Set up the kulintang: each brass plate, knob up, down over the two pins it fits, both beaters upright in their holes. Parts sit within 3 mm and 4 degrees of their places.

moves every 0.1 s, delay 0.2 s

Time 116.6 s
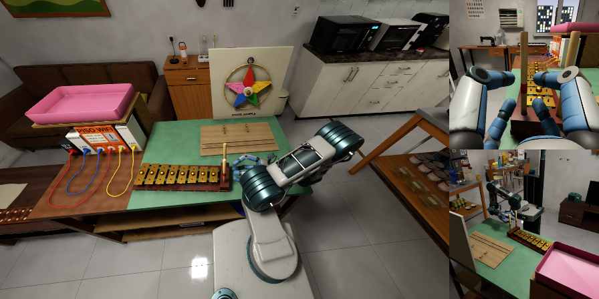C550 R513645345400501493496571571047t500467657i533500657m500533658r467500657e582584332

hold
hold
R508497500t500494500i506500500m500506500r494500500
R517494501t500488500i512500500m500512500r488500500
R526492502
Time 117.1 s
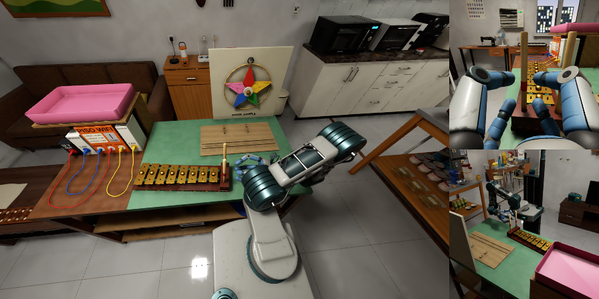C550 R515645345400501493496571571049t500466657i534500657m500534658r466500657e585584332

R530490502t500494500e524496499
R526491502e525495500
R519494501e520497501
R509497500
hold
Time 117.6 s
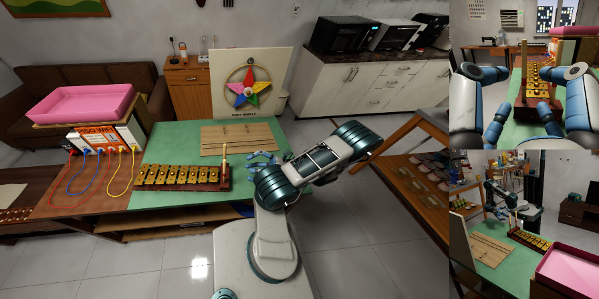C550 R528641346400501493496571571070t500456657i545500657m500544658r455500657e595582331

hold
hold
hold
hold
hold
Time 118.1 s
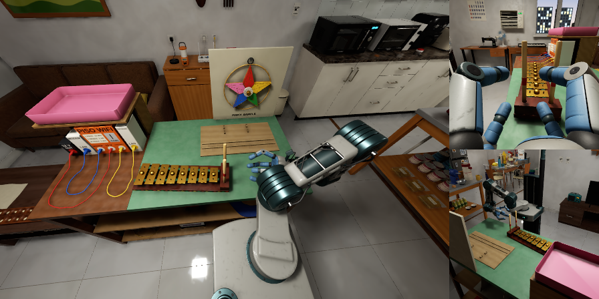C550 R529641345400501493496571571070t500456657i545500657m500544658r455500657e596582331

hold
hold
hold
hold
hold
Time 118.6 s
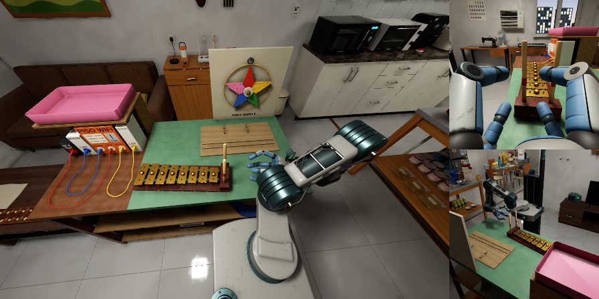C550 R529641345400501493496571571070t500456657i545500657m500544658r455500657e596582331

done
